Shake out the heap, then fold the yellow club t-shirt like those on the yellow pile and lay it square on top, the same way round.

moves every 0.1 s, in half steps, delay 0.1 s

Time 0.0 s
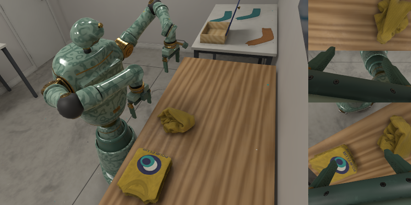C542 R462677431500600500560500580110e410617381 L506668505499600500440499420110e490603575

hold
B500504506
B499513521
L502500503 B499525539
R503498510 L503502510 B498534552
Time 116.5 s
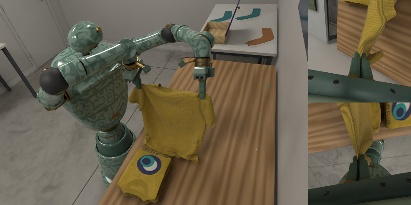C542 R464651442507599515460517410002e406594387 L532650410491588452538547579002e510616502

R519536547513500495500 L518536545498502508500
R519536547511500496500 L518538545495502507500
R521536546509500495500 L518536545492502507500
R519538547509500495500 L519538547491500505500
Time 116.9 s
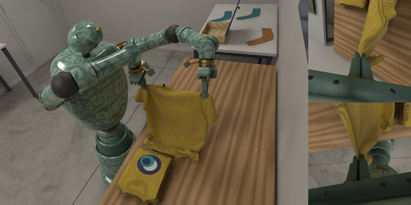C542 R468658451510597522460524412002e411599388 L536658418486586450537551577002e514620510

R518538545507500496500 L518536545488500502500
R517538543507500496500 L517538543488500502500
R517538543507500496500 L519536542488500502500
R515534540507500496500 L516532537488500502500
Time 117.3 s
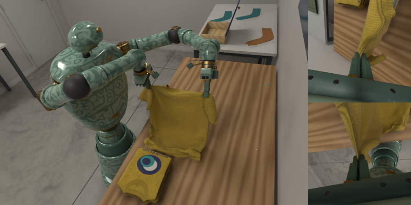C542 R473666461512595527461530413002e418605391 L540666428484581443536558573002e516628522

R514528533505500497500 L513528532490500503500
R509520525505500497500 L509520525494500501500
R506514515 L507514517496500500500
R501506506 L502506508
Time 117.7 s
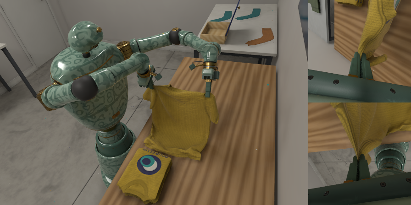C542 R476672467514594531461534414002e423609394 L543671434483577438535563569002e517633531

R499502503
hold
hold
hold
hold
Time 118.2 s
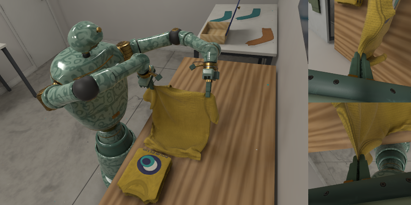C542 R476673468514594531462534414002e424610395 L543672434483576438535564569002e517634532

hold
hold
hold
L498498501
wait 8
R499498498 L497498499
R498498497 L495498496 B500501501
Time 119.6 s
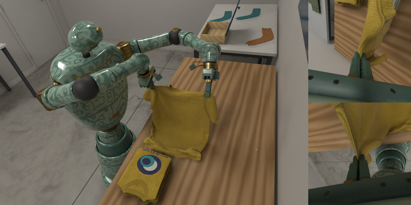C542 R476673468514594531461534414002e424610395 L543672434483576438535564569002e517634532

R493498492 L494498490 B500503502
R492500490500502500500 L491500484 B500504504
R492500486 L489500481498502501500 B500505505
R488498482500502500500e484490484 L486498476 B500507507
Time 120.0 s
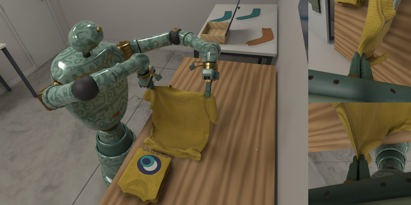C542 R476673467514594531462534414002e424610394 L543672434483576438534564569002e517634532

R486498478502504499500 L483498470500504500500 B499508508
R485498477500504500500 L482498467500504500500 B499509509
R483498473500504500500 L477498463497504499500 B500511509
R480498468500504500500 L476498456497504499500 B500512511
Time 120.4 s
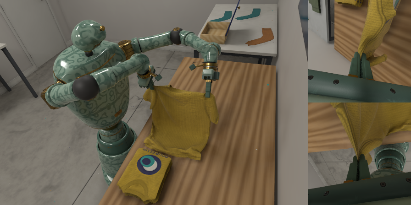C542 R475673467514594531462534414002e424608394 L543672434482576438535564569002e519634533

R481500465500504500500 L476500454500504500500e501492461 B499513512
R479500462500506500500 L473498451500504500500e500492459 B499513513
R476498461500506500500 L470496450500506500500e499496457 B499514513
R475498459501506502500 L470498446500506500500e499500453 B499515514
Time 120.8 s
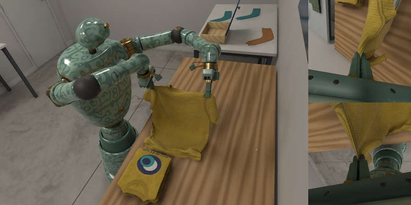C542 R476673467514594531462534414002e426607393 L543672434483576438534564569002e521633534

R475500459501506502500 L468500442498506501500e498498451 B500516515
R474500457500506500500 L468498442497506499500 B500516515
R473498456498506501500 L467498441499506498500 B499517515
R472498454498506501500 L464498440500506500500 B499517516
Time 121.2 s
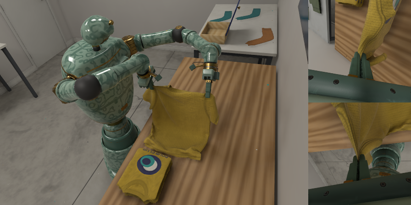C542 R476673467514594531461535414002e427607392 L543672434482576438535564568002e523632534

R473498456500506500500 L464498440500506500500 B499517516
R473500456500506500500 L466498439498506501500 B499517516
R472500454501506502500 L466498439499506498500 B499517516
R472498454501506502500 L467498441499506498500 B499517516
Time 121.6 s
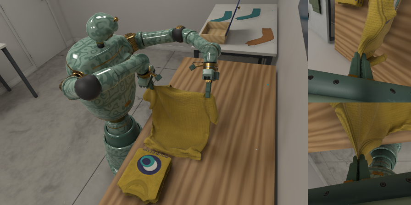C542 R475673467514594531461534414002e427607392 L542672434482576438534564569002e523633534

R474498457500506500500 L468498442500506500500 B499517515
R475498459500506500500 L468500442498506501500 B499516514
R475498459500506500500 L469500444 B500515514
R475498459500506500500 L470498446499504498500 B500514514
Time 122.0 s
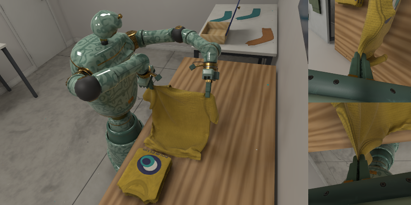C542 R475672467514594531461535415002e426609392 L542672434482576438535564568002e522633534

R480500463 L473496451500506500500 B499514513
R479500466500504500500 L475498455500506500500 B499513512
R481498470500504500500 L475498459 B499512511
R482498471500504500500 L479498462499502498500 B500511511
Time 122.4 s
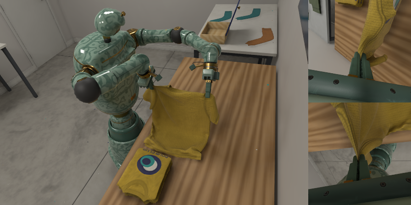C542 R475673467514594532462535414002e425610392 L542672434482576438535564569002e520633533

R485498474500504500500 L481500465499504498500 B500510509
R487500477500504500500 L483500470498504501500 B500508508
R488500482 L486498476 B499507507
R489498484500502500500 L488498479500502500500 B500506506
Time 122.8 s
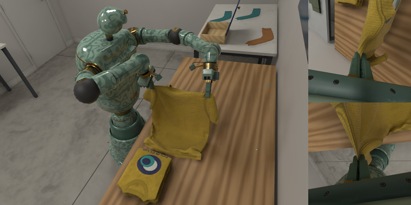C542 R476673467514594531462534414002e424612393 L543672434482576437535564568002e517634532

R491498489 L489498485 B500505504
R496500493 L494500490
R496500497 B500501501
L496498497
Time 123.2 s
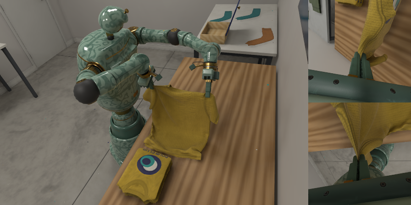C542 R476673467514594531462534414002e423613394 L543672434483576438534564569002e515634531

R498498501
hold
hold
hold
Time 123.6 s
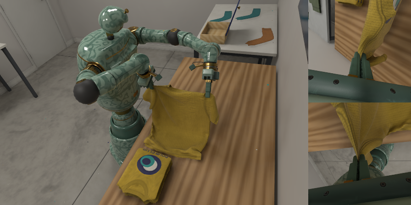C542 R476673467514594531462534414002e423613394 L543672434483576438534564569002e515634530

hold
R501504506 L501504506
R505512513498500501500 L505510513502500499500
R508520523 L511518524503500496500
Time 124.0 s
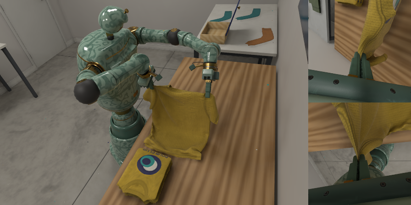C542 R476674468514594531462534414002e425612395 L543673435483577438535564569002e516635532

R512526530497500502500 L513526532504498495500
R515532535496500500500 L514532538506498494500
R515536540494500501500 L516536541506500494500
R516538541 L519538542506500494500
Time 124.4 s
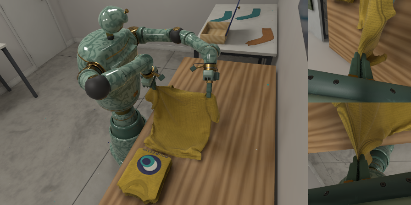C542 R479680474513595528462531413002e433612398 L546679441486579441536560571002e519635537

R519540542497500502500 L520538544508498493500
R517540543495500503500 L518540545508498493500
R517538543494502501500 L518538545508498493500
R517538543494502501500 L518538545508498493500
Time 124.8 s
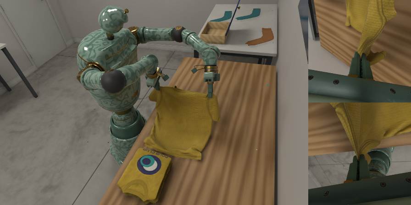C542 R483688483510596525461527412002e446613406 L550688450491583444538555575002e523637545

R516538541494500501500 L517540543510498494500
R517538539494500501500e548508553 L516540541510500494500
R517538539492500502500 L519538542510500494500
R516538541492500502500 L518538545510498494500
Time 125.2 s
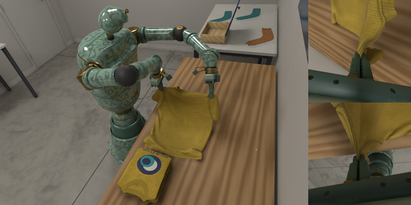C542 R487697492509598520460522411002e458615417 L554696460495587450540547579002e525639551

R517540543492500502500 L518538545510498494500
R517540543494500501500 L517540543510500494500
R518538540495500503500 L520540544512500493500
R517538539495500503500 L517540543514498492500
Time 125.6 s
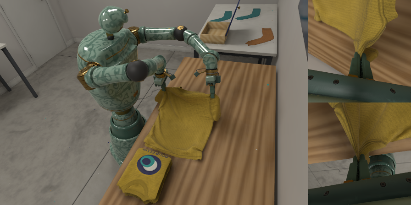C542 R491705501507599514460516410002e467619429 L559705469499590457541540582002e526641556

R516540541494500501500 L517540543514498492500
R516538541494500501500 L517538543514498492500
R518538540494500501500 L518540545517498493500
R518538540494500501500 L520538544517498493500
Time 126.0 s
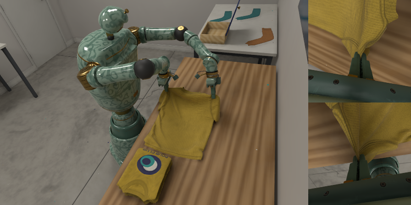C542 R495714510504599510459511409002e474626441 L563714478505594466542529586002e527643558

R518538540496500500500 L518538540514498492500
R514534538496500500500 L515534540514498492500
R513528532496500500500 L512528534512498493500
R510520522 L509520525509498495500
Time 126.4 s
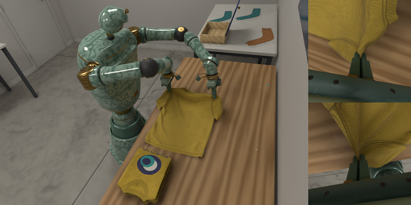C542 R498722518503600506459507409002e477632453 L567722487510597476542518589002e527644559

R506514515498500501500 L507514517507500496500
L502508508503500498500
R499500503
hold
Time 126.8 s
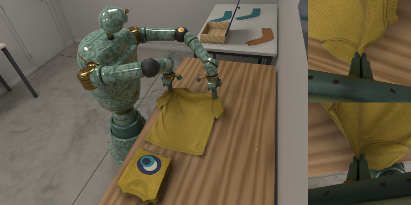C542 R500725521502600505459505409002e478635458 L568725490512597480542514590002e527645559

L500498500
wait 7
R500506504498500501500 L500504504
R502512508 L503510510498500501500
R505518513496500500500e502530515 L506516515495500503500
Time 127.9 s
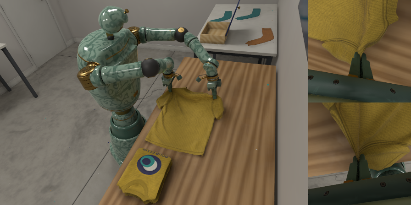C542 R500726522502600504459505409002e478637459 L568725490512597480542514590002e527646560

R507522517494500501500e502542520 L508520518494500501500
R506524519494500501500e501544522 L508524518494502501500
R505524518495498503500e499542523 L505526518492502502500
R505522513495500503500e498534522 L505522513489502504500
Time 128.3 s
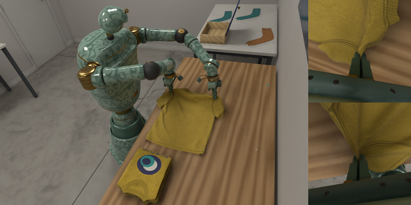C542 R501730525501600501459501409002e479643463 L570730493510596476542518589002e527649563

R504518511496500500500e497526520 L503520510487500505500
R502516508496500500500e497520520 L502518508487500505500
R501514506494500501500e497518520 L503514505487502505500
R500512504e498520513 L500510504489502504500
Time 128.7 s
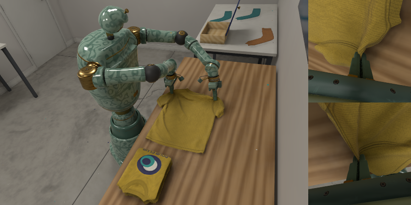C542 R502734527499600498459498409002e478650467 L571734495506594467542528587002e527654567

R499508503497500502528e497520506 L500508504493500504528
R499502503e497516504 L502500503497500502500
R500498504e498514501 L500498504
R501498506e498514501 L501496506
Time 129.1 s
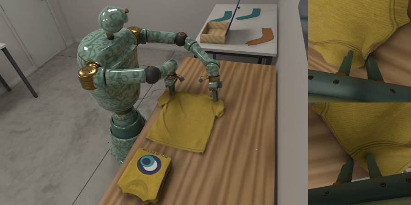C542 R503736528498600495459494409030e478654469 L571736496503592461541534584030e527657570

R504496507e497514502 L502496508
R502492508e497514502 L502492508
R500488509e498510501 L503488510
Re499506503 L501490506
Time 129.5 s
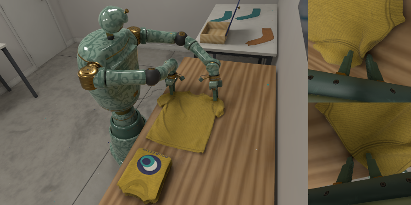C542 R503735529498600495459495409030e477657469 L572735498503592461541534584030e527657571

hold
hold
hold
R501484502 L501484506
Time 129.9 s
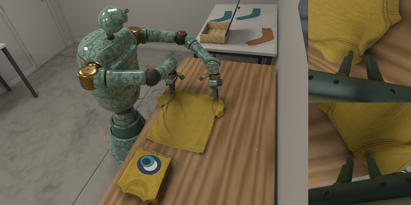C542 R504734530498600495459495409030e477657470 L572734499503592461541534584030e527656571

R500466504 L504466511
R500444504 L507442517
R500428500500496500504 L506428515500496500504
R501428486501488497500 L504430511501484502500
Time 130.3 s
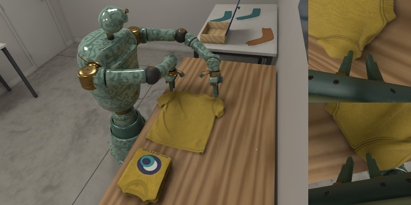C542 R504728530498600495459495409030e478653469 L573727501503592461541534584030e527652574

R501436470500478496500 L501442502501474502500
R507446446500472496500 L502454495501470502500
R507450427498472497500 L503460494499468503500
R506458416499474498500 L502468495500468504500
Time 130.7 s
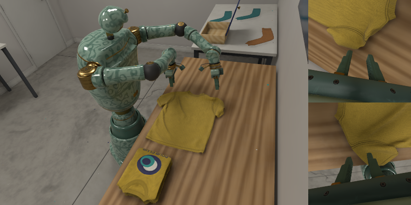C542 R505714524502600495473496404034e479642461 L574715502509592463527533590034e528643578

R508466411501476497504 L500470496502470503504
R509474410500476496500 L501474493501472502500
R508478408498474497500 L501476493501470502500
R508484408496472497500 L501480493499470503500e499476489
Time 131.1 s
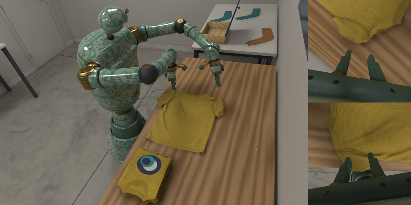C542 R507706503507600496493497400038e474633439 L574708500516593467502533594038e528637577

R508488408496470497500 L499480494499468503500
R509492410496468500500 L501480493497470502500
R510494412494466501500 L502482495495470503500
R511494414493466499500 L502484495494470501500
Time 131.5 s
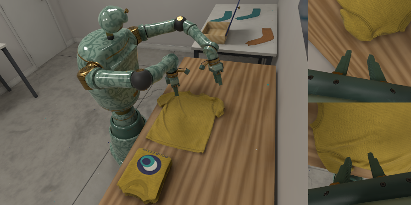C542 R509704483509600496517494402038e468629424 L575704499521593470480534592038e527633576

R510494412493468499500 L499484494494470501500
R511496409493468499500 L499484494494470501500
R512496411493466499503 L502484495495470503503
R513496408493466499500 L502486495495470503500
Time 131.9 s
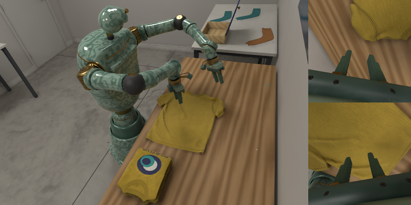C542 R511703464511599493540489409038e460627414 L575701498527592471459538583039e527631575

R515494407495466498500 L501486493495470503500
R515494407495466498500 L499488494494470501500
R514496405493466499500 L500488496494470501500
R515498407493466499500 L500490496495470503500
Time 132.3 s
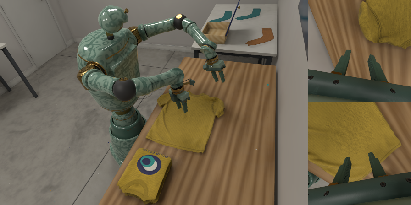C542 R514702444514599493562486423041e452626406 L575698496532591474441540570041e527630574

R515496404493466499500 L502490495495470503500
R515496404492466498500 L501492493496470500500
R515496407492468498500 L499492494496470500500
R515498412493468499500 L498494497495472503500
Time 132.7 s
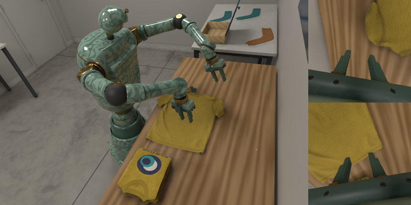C542 R518702424517598492579482441041e445626400 L576697495536591479427542554041e526628571

R515498416495470498500 L500496496495474503500
R513498433495476498500 L501500497497480502500
R508498457497484499500 L499500498497486499500
R502498478
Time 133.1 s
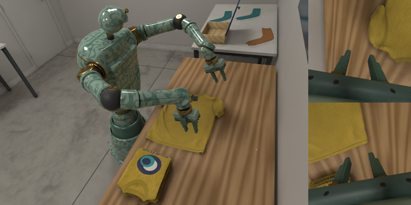C542 R521702408519598492589479458041e442628398 L576696494538591482418542539041e526628569

L498498501500498500500
hold
hold
hold
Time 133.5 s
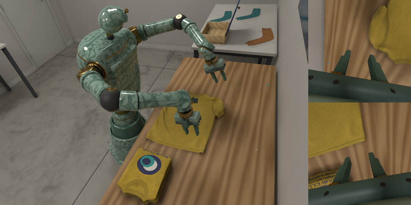C542 R521702406519598492589479460041e442628398 L576696494539591483417542537041e526628568

hold
R501498502
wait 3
B501500500
B504499500
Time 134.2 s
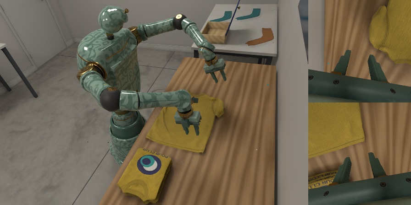C542 R521702407519598492589479460041e442628398 L576696494539591483417542537041e526628568

B509499500
B514498500
B517498500
B518498500
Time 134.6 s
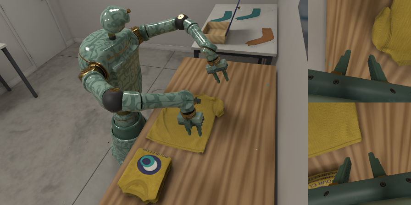C542 R526702404519598492589479460041e447628395 L581696491539591483417542537041e531628565

B518498500
B517497500
B514498500
B510498500
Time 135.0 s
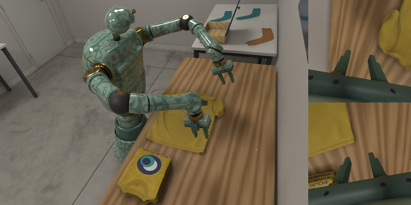C542 R532702400519598492589479460041e453628391 L587696488539591483417542537041e537628562

hold
hold
hold
hold
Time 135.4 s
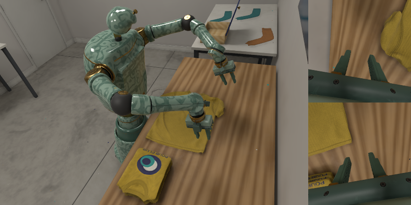C542 R533702399519598492589479460041e454628390 L587696487539591483417542537041e538628561

hold
hold
hold
R497508504501500502500 L495508496499500503500
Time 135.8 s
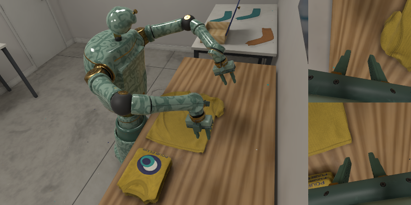C542 R533702399519598492589479460041e454628390 L587696487539591483417542537041e538628561

R499520507503500505500 L491518489499500507500
R500536509503500510500 L488532479501502511500
R500546512504500511500 L484542472501502513505
R499554514505500513500 L482548469500500516500
